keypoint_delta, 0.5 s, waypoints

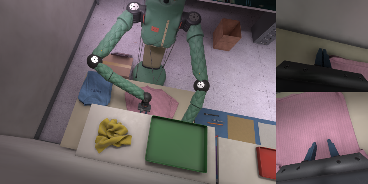R 93 1335 318, -9 86 -50, -98 0 18, 37. L 321 1409 -70, -14 71 -69, -98 -1 19, 2. Camera 1434, 3 93 38, 100 -4 0

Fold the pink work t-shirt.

R588489539506517533506517533 L500500500505499498496499500
